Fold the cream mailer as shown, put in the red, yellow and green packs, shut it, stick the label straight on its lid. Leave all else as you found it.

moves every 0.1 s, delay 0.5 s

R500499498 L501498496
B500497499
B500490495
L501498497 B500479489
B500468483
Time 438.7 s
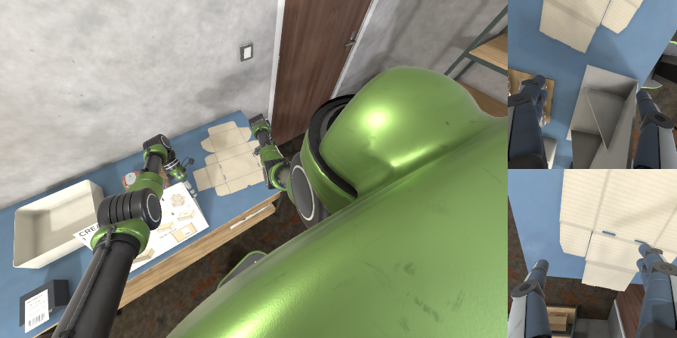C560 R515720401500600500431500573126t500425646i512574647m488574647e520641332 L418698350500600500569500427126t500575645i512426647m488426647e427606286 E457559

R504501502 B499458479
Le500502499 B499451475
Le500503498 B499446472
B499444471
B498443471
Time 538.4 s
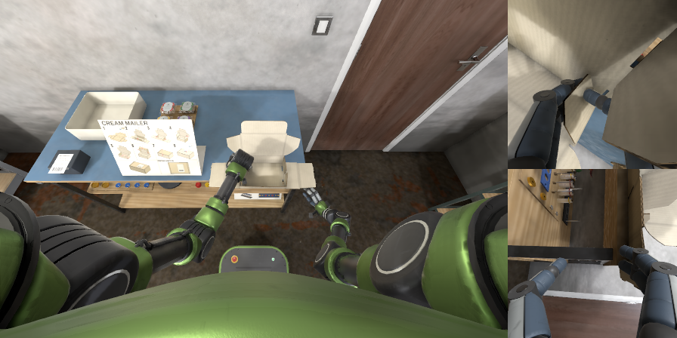C562 R569739346445509583488401503076t500453645i512546647m488546646e558655256 L485718371526585545413541473000t500496637i512484648m488487648e452652273 E500562

R483462499471506511500
R482466498472510505500i500503500
R481470497474514497500i500504500
R481472495476517491500
R481473494477518487500
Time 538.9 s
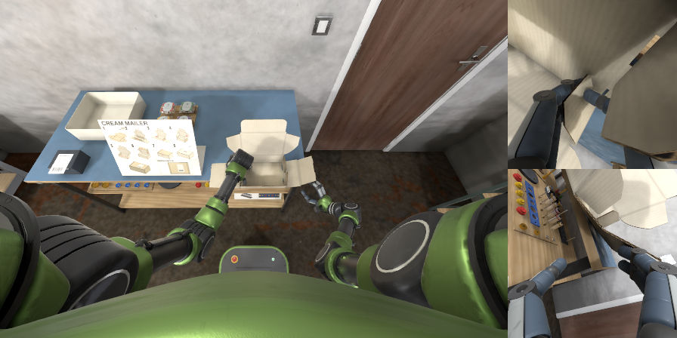C562 R567725347438506578523406526075t500453645i512544647m488546646e558655256 L485718371526585545413541473000t500496637i512484648m488487648e452652273 E500562

R481474495477519486500
R481475496477519485500i500503499
R479477496478520486500
R473482495484520491500
R465489494490520497500i500501500
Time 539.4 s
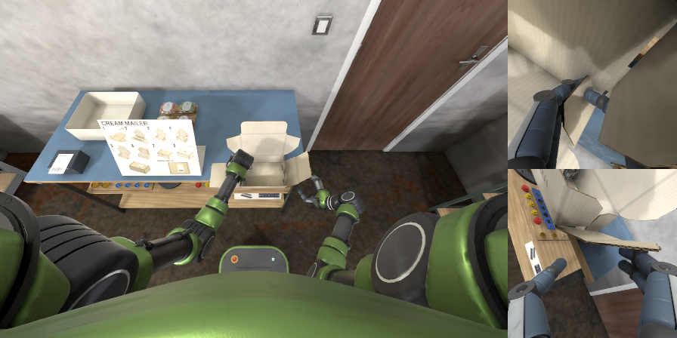C562 R559711345451537579534425557075t500453645i512546647m488546646e548655243 L485719371526585545413541473000t500497637i512484648m488487648e452652272 E500562

R461494496498517502500
R461498499502512505500i500499500
R468499504507505505500i500497501
R477499508509498505500i500496501
R487500507508496503500i500495501
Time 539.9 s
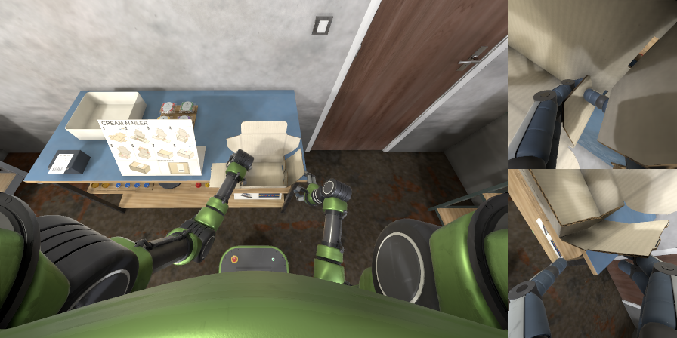C562 R551703342481566573538437567077t500453645i512548646m488546646e548653232 L485719371526585545413541473000t500497637i512484648m488487648e452652273 E500562

hold
Ri500497500
hold
hold
R498500505500496497500
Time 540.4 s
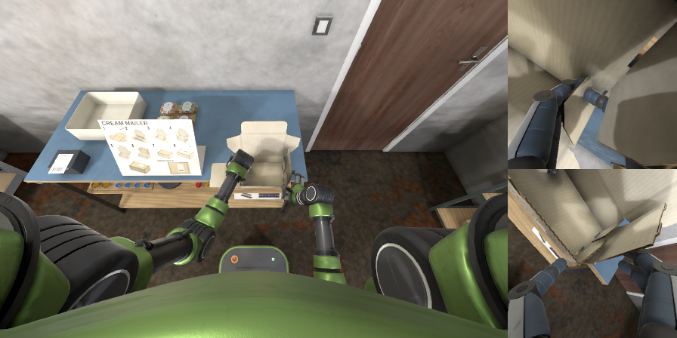C562 R539701343487561578549436559077t500453645i512548647m488546646e552652225 L485719371526585545413541473000t500497637i512484648m488487648e452652273 E500562

R496499510500492494500
R493497515500485488500
R490497517500480484500
R487497515499478479500
R484500511498477477500
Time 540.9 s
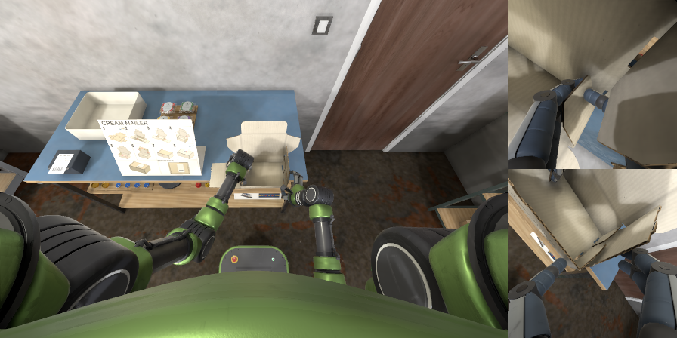C562 R538701344484559579549435558075t500453645i512546647m488546646e552652224 L485719371526585545413541473000t500497637i512484648m488487648e452652273 E500562

R485504507498477476500i500499500
R487509505498477475500
R490514504498477475500
R492517503497477475500
R497517502496477475500
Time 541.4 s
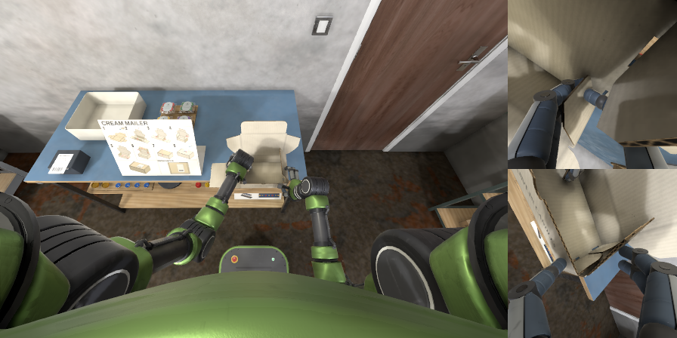C562 R534700348479562575522428566076t500453645i512546647m488546646e553653231 L485719371526585545413541473000t500497637i512484648m488487648e452652273 E500562

R501516501494478475500
R505513502492478476500
R507511502491478477500
R507508504492476479500i500495500
R508505506494473483500
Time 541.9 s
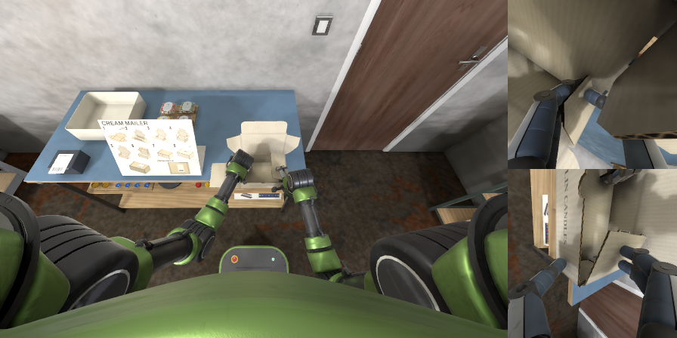C562 R530704349479570568480429568076t500453645i512547646m488546646e555655239 L485719371526585545413541473000t500497637i512484648m488487648e452652273 E500562

R507502508495472488500
R507502509494473494500i500495501m500499501
R507502510489479503500
R507503511485484512500i500494501
R506502512483486517500i500494500
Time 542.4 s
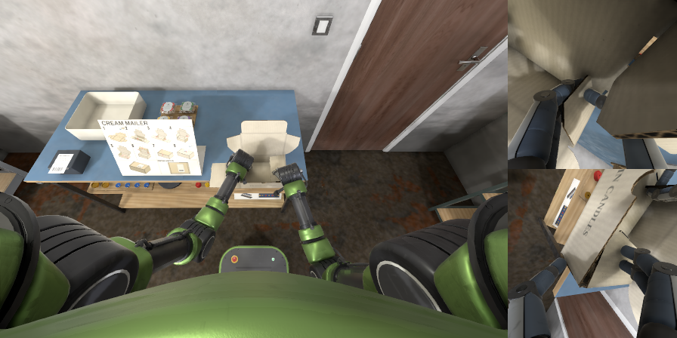C562 R532709350484583554436450559078t500452645i512548646m488547646e554655247 L485719371527585545413541473000t500497637i512484648m488487648e452652273 E500562

R503502512485484517500m500498500
R500502513490479513500
R496502513495474510500m500497500
R494502513499470507500
R492502512500469505500i500499500
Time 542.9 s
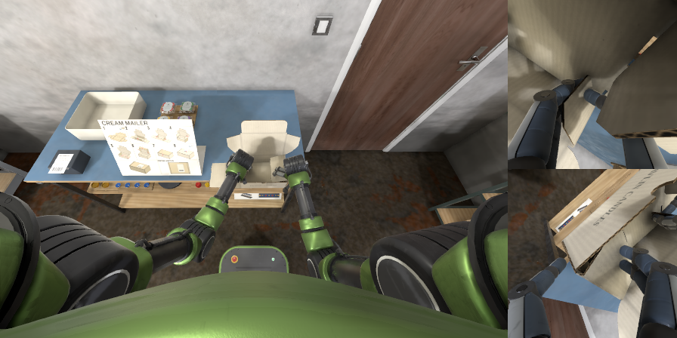C562 R535709353469588536420455541077t500453645i512546647m488547647e552655254 L485719371527585545413541473000t500497637i512484648m488487648e452652273 E500562

R493501511501473504500i500501500
R495501508501479503500i500502500m500501500
Ri500503500m500501500
R498501502500494501500i500503500
hold
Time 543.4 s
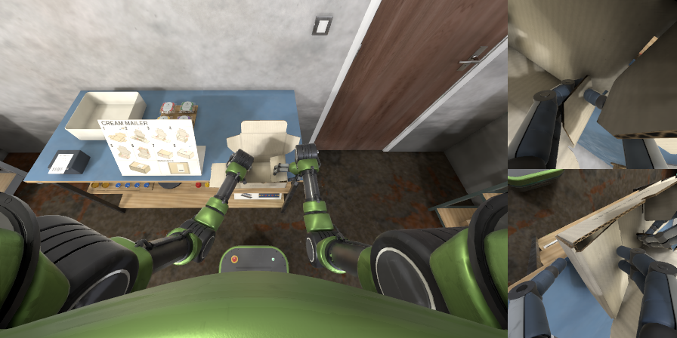C562 R533710356447584512418446519074t500453645i512542647m488546647e552654267 L485718371526585545413541473000t500497637i512484648m488487648e452652272 E500562

R499500501
hold
hold
Rt500501500
hold
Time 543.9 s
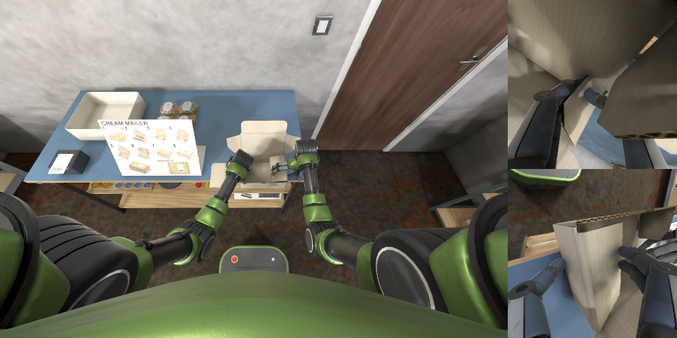C562 R531710358443582499418443500076t500453645i512545647m488546647e552652273 L485719371526585545413541473000t500497637i512484648m488487648e452652272 E500562

R499500500
hold
hold
Rt500502500
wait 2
R500502500503501497500t500501500i500495500m500495500
R500504500506501494500
R500506500508501492500i500499500m500500499 L500511499
R501507499508501491500t500507500i500497500m500497500 L500508499
R501508499509501490500i500496500 L500505500
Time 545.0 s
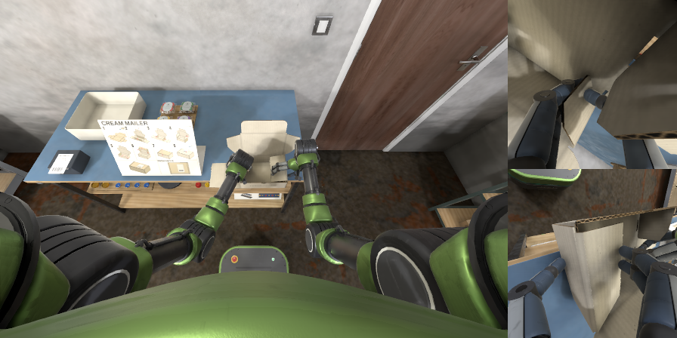C562 R531710358443582499418443500077t500452645i512546647m488546647e552652273 L485719371526585545413541473000t500497637i512484648m488487648e452652272 E500562

R501508499509501490500t500506500i500495500m500495500 L500502500
R501507499509501490500t500505500i500493500m500494500 L500500501
R501506498509501490500t500505500i500493500m500495500 L500498501
R501506498509501490500t500505500i500493500m500495500
R502506498509501490500t500505500i500494500m500495500 L501499500
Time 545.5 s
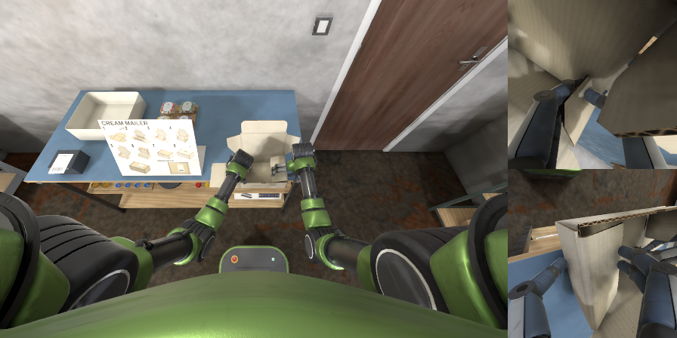C562 R531711359449586506414449497073t500454645i512544647m488544646e551653269 L485718371526585545413541473000t500497637i512484648m488487648e452652272 E500562

R502506498509501490500t500505500i500494500m500495500 Lt500489494i500523489
R502506498509501490500t500505499i500494499m500495499
R502505499510501491500t500505499i500493499m500495499
R503505499509501491500t500506499i500493499m500495499
R503505499508501492500t500506499i500493500m500495500
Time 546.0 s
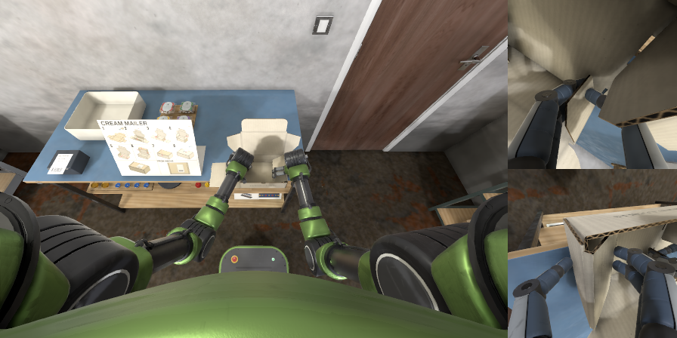C562 R532714358461590517408462493058t500462645i512538646m488537647e551654261 L485717370526586544413540473000t500498639i512486648m488488649e452652272 E500562

R503504500506501493500t500507499i500493500m500495500
R503503500t500507499i500492500m500494500
R504502500502500498500t500507499i500492499m500494499
R504501500t500508499i500491499m500493499
R504501500t500508498i500491498m500493499
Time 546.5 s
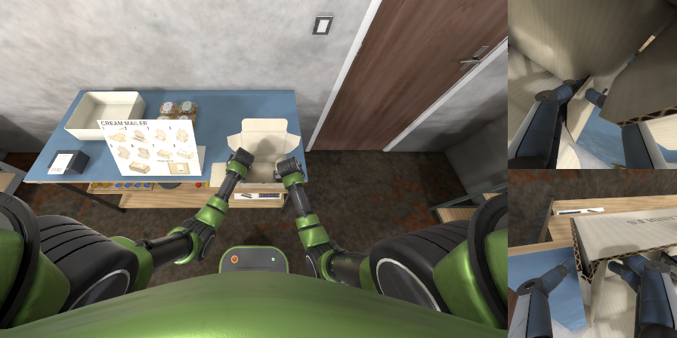C562 R534716358474592530403476490043t500470644i512531646m488529646e551655256 L485717370526586543413540472000t500498639i512486648m488488649e453652272 E500562

R504501500t500508498i500490498m500494499
R504500500t500509498i500490498m500493499
R504500500500500502500t500509498i500491498m500493498
R504499499500500504500t500509498i500491498m500493498
R503499499500500506500t500509498i500490498m500492498
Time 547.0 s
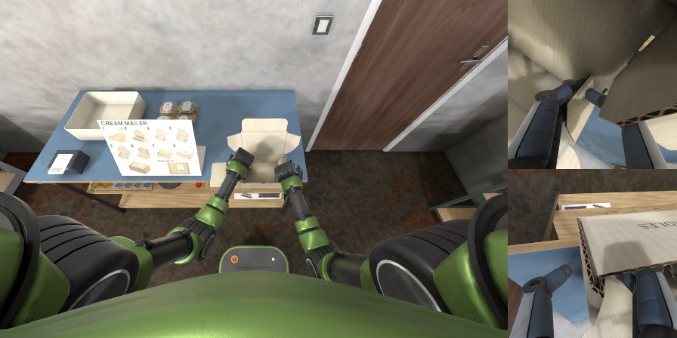C562 R535717358479592534402482489027t500478644i512523646m488521645e552655254 L485717370526586543413540472000t500498639i512486648m488488649e453652272 E500562

R503499499500500508500t500510497i500489497m500491497 Li500522490
R502499499500500509500t500510497i500488496m500489497
R502499499500500510500t500511496i500487495m500488496
R502499499500500510500t500512496i500487495m500487495
R501498499500500509500t500512496i500486495m500486495
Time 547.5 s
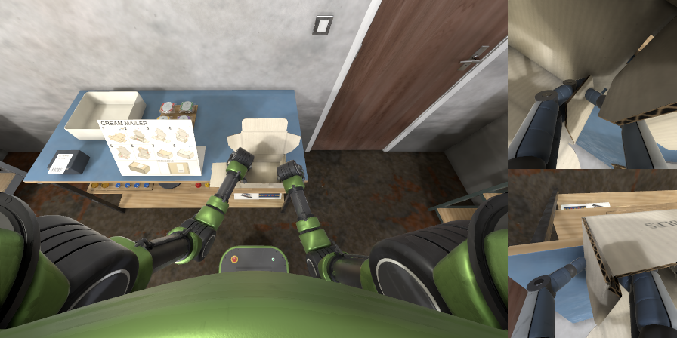C562 R537718358477591534403479489015t500484643i512518645m488516645e552655253 L486717370526586543413540472000t500498639i512486648m488488649e453652272 E500562

R501498499500500507500t500513495i500486495m500485494
R500498499500500506500t500513495i500485494m500484493
hold
Rt500515494i500485493m500483492
hold
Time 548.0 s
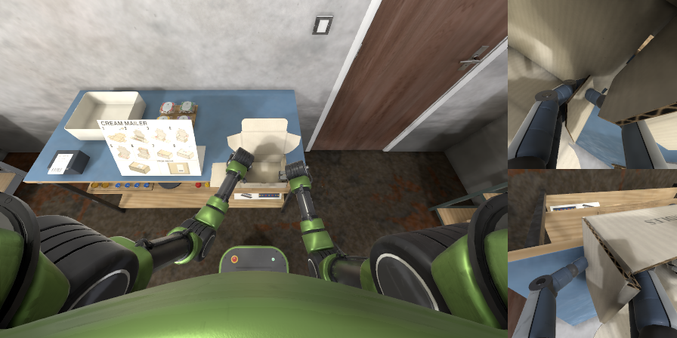C562 R537718358467588534406469489012t500486643i512515646m488515645e552655252 L486717370526586543413540473000t500498639i512486648m488488649e452652272 E500562

hold
Ri500484493m500482491
hold
R500497498 Lt500488493i500522491
hold
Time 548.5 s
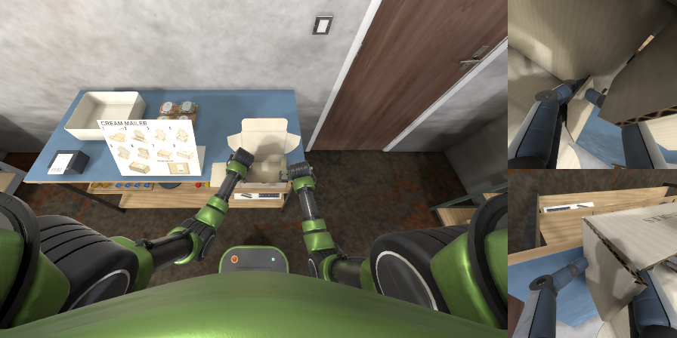C562 R537717358461586534408462490010t500487643i512514646m488514646e552655252 L486717370526586543413540473000t500498639i512486648m488488649e452652272 E500562

hold
hold
R500498498501500504500
R501498499501500507500
R501498499500500510500
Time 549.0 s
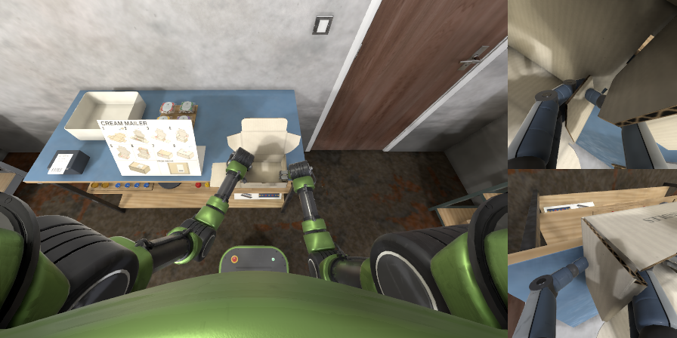C562 R537717358461586534408462490010t500487643i512514646m488514645e552655252 L486717370526586543413540473000t500498639i512486648m488488649e452652272 E500562

R502498499500500511500
hold
Ri500486494m500482491
hold
hold
R499498498501498500500
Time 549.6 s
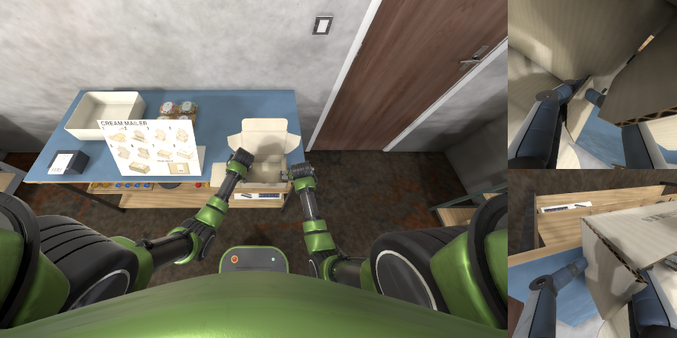C562 R538717358458584535409459490010t500486643i512513645m488513645e553655251 L486717370526586543413540473000t500498639i512486648m488488649e452652272 E500562

R499498499501498497500
R498498499500499495500
R498498499500499494500
R498499499500500493500
R498499499501499492500t500516494i500489495m500483491
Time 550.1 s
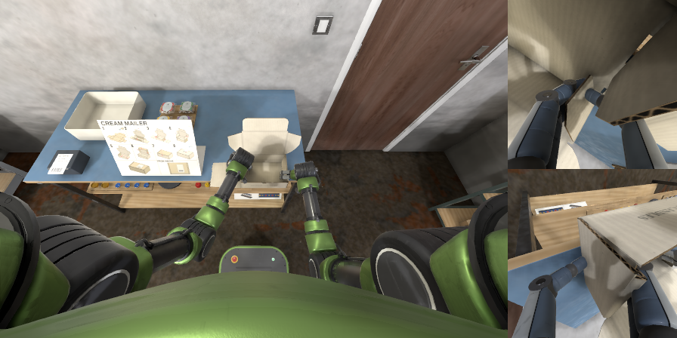C562 R538717358454582535411455491011t500485643i512513645m488513645e553655251 L486717370527586543413540473000t500498638i512487648m488488649e452652272 E500562

R498499499501500493500t500517494i500488495m500482491
R498499499500500494500
R499499499500500496500
hold
hold
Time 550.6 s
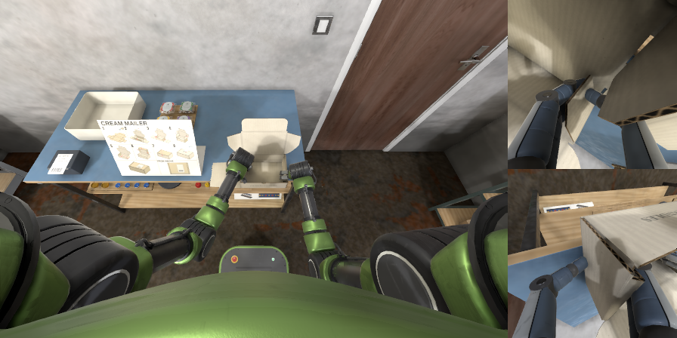C562 R537717358462586534408463490008t500486643i512511645m488511645e552655251 L486717370526586543413540473000t500498639i512487648m488488649e452652272 E500562

hold
R499499500500500498500 L499499499t500490495i500516494m500519492
R498499500500500495500 L500498499t500497498i500506498m500506497
R498500500500500493500 L500496500t500501500i500499500m500499500
R498500499500500493500t500517493i500489496m500482491 L500495500t500502500i500498500m500498500
